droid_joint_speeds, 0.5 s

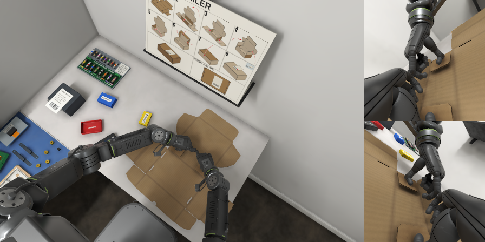R joints 34 17 -51 57 81 -33 -56, 562 -40 16, 12 20 -97, 52 82 24, 24, tips 13 13 90, 13 64 91, 5 37 62, -8 34 56, -18 33 50. L joints 34 14 -46 53 82 -38 -65, 565 37 16, 11 -21 -97, -46 85 -24, 24, tips 14 -13 90, 13 -63 91, 5 -37 62, -9 -34 56, -17 -33 50. Torso joints 833. Base. Camera 325 -120 1112, 29 23 -93, 61 -79 0

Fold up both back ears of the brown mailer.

[-0.14, 0.28, 0.21, 0.28, 0.39, -0.07, -0.31, 0.67, -0.001, 0.001, 0.001, 0.000, -0.004, 0.000, 0.000, 0.000, 0.000, 0.000, 0.000, 0.000, 0.000, 0.000, 0.000, -0.12, 0.24, 0.25, 0.23, 0.31, -0.16, -0.27, 0.68, -0.002, 0.000, 0.000, 0.000, 0.003, 0.000, 0.000, 0.000, 0.000, 0.000, 0.000, 0.000, 0.000, 0.000, 0.000, 0.001, 0.000, 0.000, 0.000]
